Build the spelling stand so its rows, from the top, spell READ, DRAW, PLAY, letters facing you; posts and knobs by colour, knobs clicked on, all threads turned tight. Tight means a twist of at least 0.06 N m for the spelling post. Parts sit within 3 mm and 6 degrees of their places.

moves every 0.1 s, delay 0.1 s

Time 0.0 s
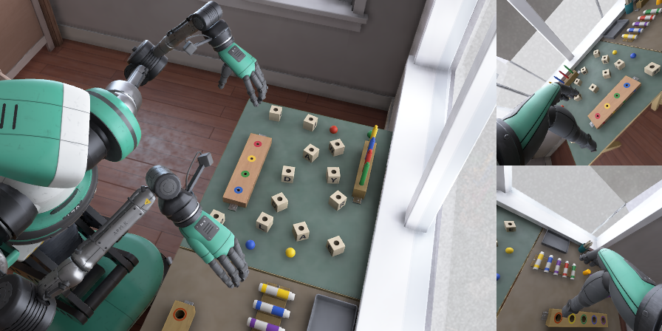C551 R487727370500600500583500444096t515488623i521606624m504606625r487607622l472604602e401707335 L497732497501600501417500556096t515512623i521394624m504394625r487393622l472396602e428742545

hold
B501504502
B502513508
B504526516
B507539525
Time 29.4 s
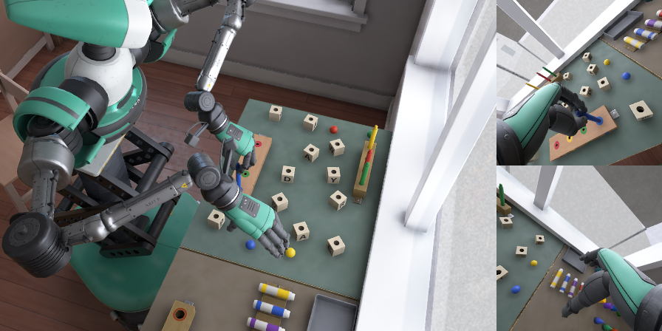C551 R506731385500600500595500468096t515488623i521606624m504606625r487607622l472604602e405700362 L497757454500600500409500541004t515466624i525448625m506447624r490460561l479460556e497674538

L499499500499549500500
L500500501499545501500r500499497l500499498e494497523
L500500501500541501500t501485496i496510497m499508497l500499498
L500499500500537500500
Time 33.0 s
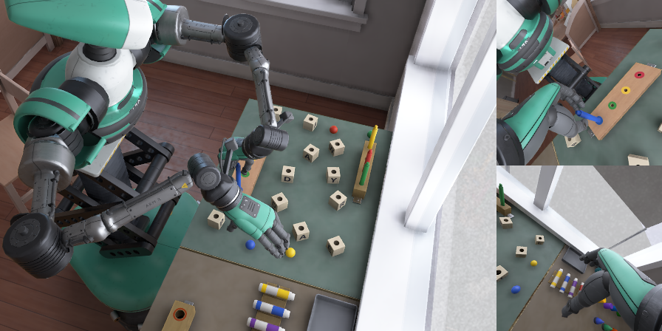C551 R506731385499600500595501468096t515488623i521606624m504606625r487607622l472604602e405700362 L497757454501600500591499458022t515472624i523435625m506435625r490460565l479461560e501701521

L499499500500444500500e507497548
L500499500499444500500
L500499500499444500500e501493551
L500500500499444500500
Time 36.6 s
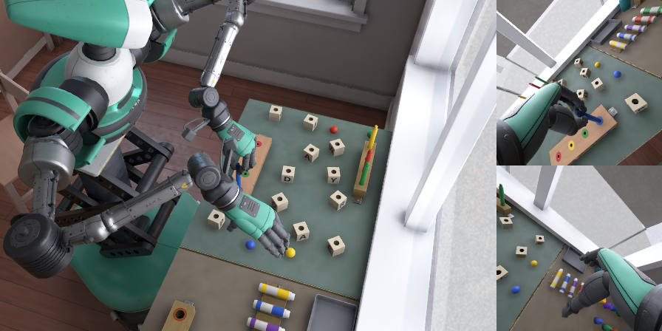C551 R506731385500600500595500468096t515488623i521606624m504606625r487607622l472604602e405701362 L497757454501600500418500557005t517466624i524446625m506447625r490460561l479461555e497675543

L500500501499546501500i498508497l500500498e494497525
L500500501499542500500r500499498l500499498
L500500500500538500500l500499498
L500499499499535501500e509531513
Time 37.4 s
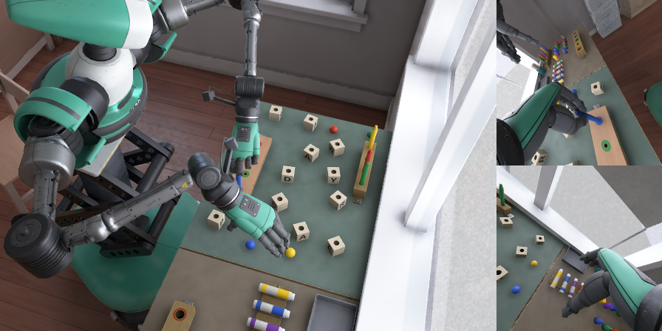C551 R506731386499600500595500468096t515488623i521606624m504606625r487607622l472604602e406701362 L497757454500600500528500596004t516466624i523447625m506447625r490459557l478459551e501697557

L500500500500553500500
L500500500500556500500e507516456
L500500500500556500500
L500499500500556500500e501503448
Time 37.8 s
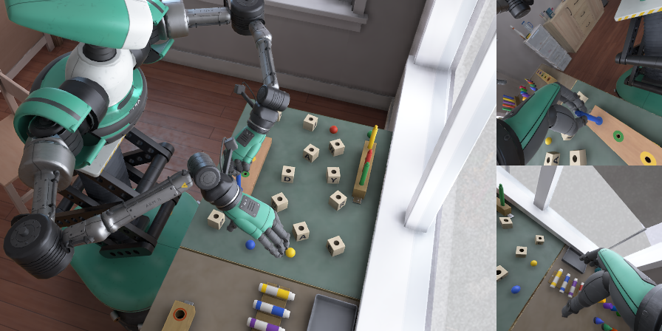C551 R506730386500600500595500468096t515488623i521606624m504606625r487607622l472604602e405701362 L497758454500600500585500553004t516465624i524447625m506447625r490458556l478459551e504705542

L500499500501556499500e498498447
L500499500501557499500e494492448
L500499500501557499500t497486495i498506498m500509495r500499499
L500499500501556499500e489489457
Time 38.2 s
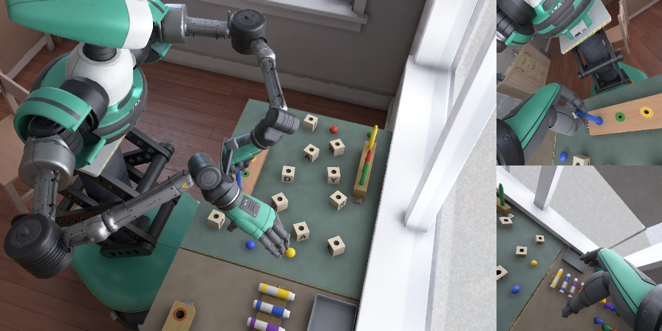C551 R506731386499600500595501468096t515488623i521606624m504606625r487607622l472604602e406701362 L497758454499600499597501478004t516465624i524447625m506447625r490458556l478459551e502704522

L500499501501554498500t497489496i499504498m500507496e488482464
L500499500501546498500t499496499i500502499m500502499r500501500
L500499500501536498500t501500500i500499500m499499500e492488482
L500499500500521499500t500501500i500499500m499499500
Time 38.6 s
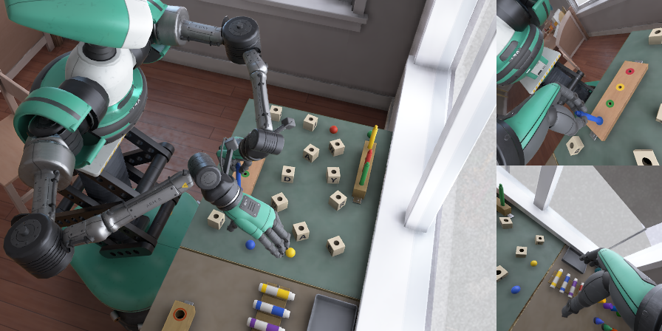C551 R506730385500600500595500468096t515488623i521606624m504606625r487607622l472604602e405701362 L497758454499600500561500421005t516467624i524447625m506447625r490458556l478459551e498700512

Lt499501500i500498500m500498500
Lt499502500i500498500m500497500
Lt499505500i500493500m500492500r500500502l500501501
Lt499507500i500490500m500490500r500500504l501502503
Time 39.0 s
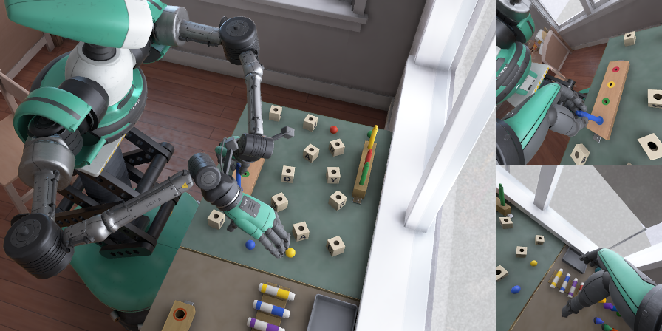C551 R506731386499600500595500468096t515488623i521606624m504606625r487607622l472604602e405701362 L497757454499600499551500414010t516469624i524444625m506444625r490458556l478459551e498699511

L500500500501500499500t499504500r500501503l501502505
Lt499500500i499496500m501496500r500501506
L501500501500498499500
L501500501500488500500r500501504l500500502
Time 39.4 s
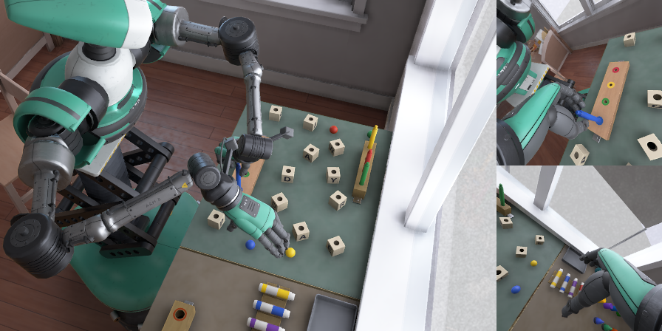C551 R506731385499600500595500468096t515488623i521606624m504606625r487607622l472604602e405701362 L497758454500600500551500414024t515473624i524435625m506435625r490459562l479461556e497699511

L500500500500476500500r500500502l500500502
L499500500500461500500r500500502e507504518
L499499500499451500500l500500502
L500499500499445500500e511502537
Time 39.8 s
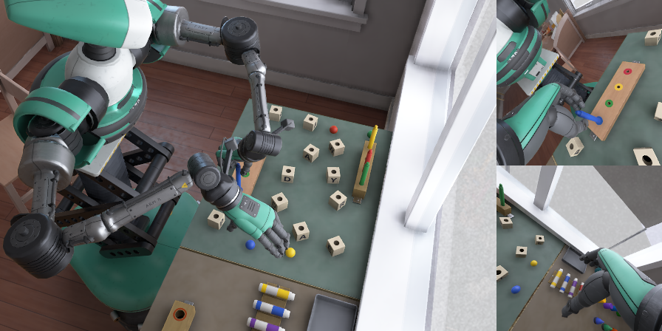C551 R506731385500600500595500468096t515488623i521606624m504606625r487607622l472604602e405701362 L497758454501600500580500440023t515472624i523435625m506435625r490460565l479461558e500700517

L500499500500444500500
L500499500500444500500e507498548
L500500500499444500500
L500499500499443500500e501492553
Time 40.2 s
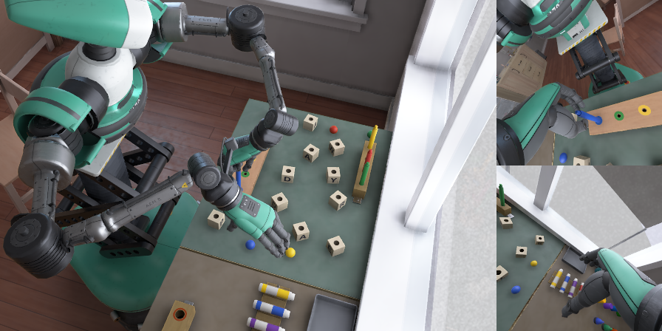C551 R506731386500600500595500468096t515488623i521606624m504606625r487607622l472604602e405701362 L497758454501600501599499513023t515472624i523435625m506435625r490460566l478461559e503700535

L500500500499443500500
L500499500499444500500e493481547
L500499500499445500500
L500498500499448500500e488466529
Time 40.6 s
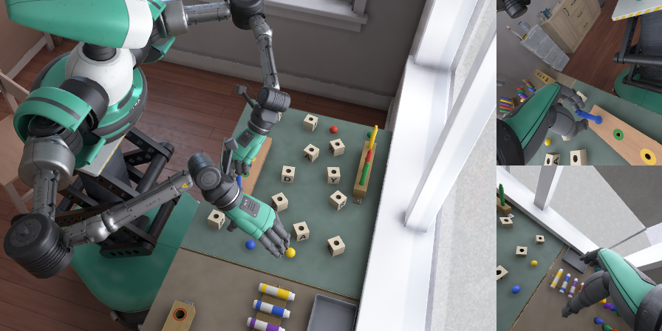C551 R506731386499600500595500468096t515488623i521606624m504606625r487607622l472604602e405701362 L497758454501600501561499579023t515472624i523435625m506435625r490460566l478461559e502694553

L499500500499452500500
L499499500499458499500e483446499
L499500500499464500500
L500499500500468500500e484458485
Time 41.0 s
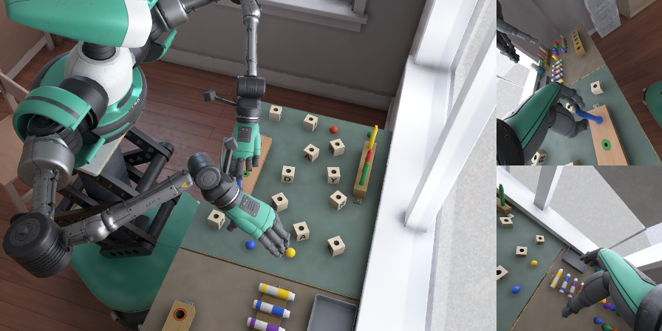C551 R506731386499600500595501468096t515488623i521606624m504606625r487607622l472604602e405701362 L497758454500600500508500600023t515472624i523435625m506435625r490460566l478461559e497680556

L499499500500469500500e493483491
L499500501500464500500e505509498
L500500500499457500500e513525496
L502498499499450500500
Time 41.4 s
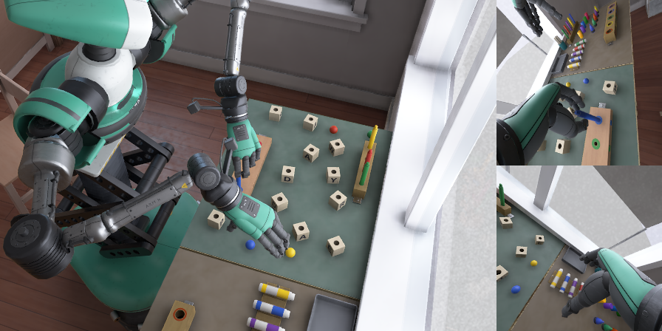C551 R506731385500600500595500468096t515488623i521606624m504606625r487607622l472604602e406701362 L496758454500600501463499593023t515472624i523435625m506435625r490460566l478461559e494672552

L501499499500446499500
L501499499500444499500e502496452
L500500500500444499500
L500500501501444500500e496499447
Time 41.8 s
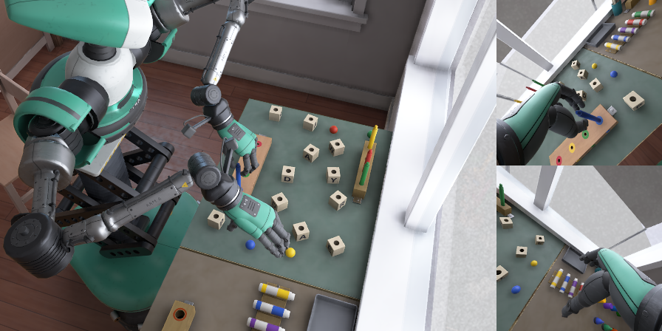C551 R506731385499600500595500468096t515488623i521606624m504606625r487607622l472604602e405701362 L497757454500600499407501537023t515472624i523435625m506435625r490460566l478461559e497676536

L500500501501443500500
L499500500501443500500t500495500i500503500m500505500e494507454
L498500500501443501500
L498500501501449501500i500503500m500505500
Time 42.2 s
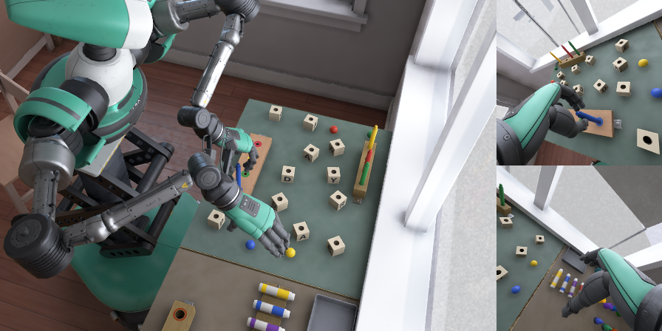C551 R506730386500600500595500468096t515488623i521606624m504606625r487607622l472604602e405701362 L497757454501600499408500460019t515470624i523436625m506437625r490460566l478461559e495678518

L499500501501459500500t500501500i500504500m500505500e496512476
L500500500500473500500m500505500
L500500500500487500500i500504500m500505500
Li500504500m500505500
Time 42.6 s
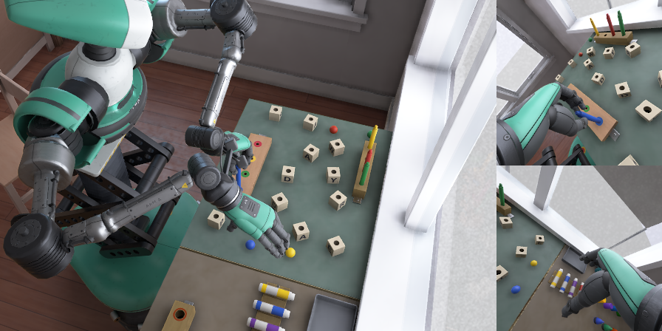C551 R506731385499600500595501468096t515488623i521606624m504606625r487607622l472604602e405701362 L497757454500600499439500420013t515470624i523440625m506443625r490460566l478461559e494682511

Li500504500m500505500
L499500500500507500500i500504500m500501499
L500500500500518500500i500504500m500500499
L500499499500532500500i500504500
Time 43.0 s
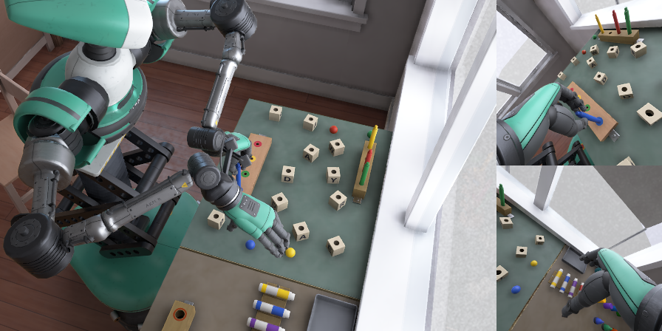C551 R506731386500600500595500468096t515488623i521606624m504606625r487607622l472604602e405701362 L497757454501600500438500422010t515470624i524445625m507446626r490460566l478461559e494682512

L500499500500545500500t500496499i500500499m500503499e503485525
L500500500500554500500t501490498i499502499m499506498r500500498l501500499
L500500500500557500500t501484495i498506497m499509496r500500497l501500497
L500499499500557501500t501481494i498509497m499509496e505492547
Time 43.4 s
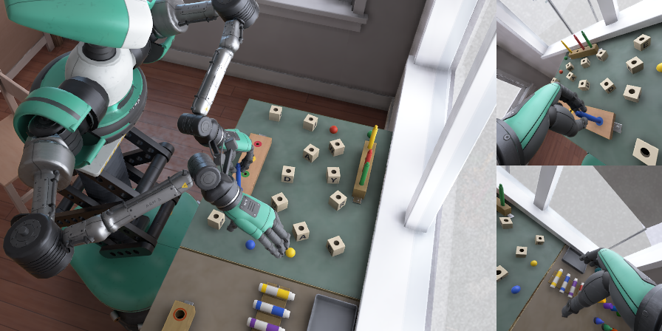C551 R506730385500600500595500468096t515488623i521606624m504606625r487607622l472604602e405701362 L497757454501600500403500478006t516467624i524446625m506447625r490460565l479461559e496677525

L500499500500557501500i498509496r500500497l501500497
L499499500500557500500i498509496m499509496r500500497e502501553
L499500500499557500500l500500498
L499500500499553500500r500500497l500500498e498507544
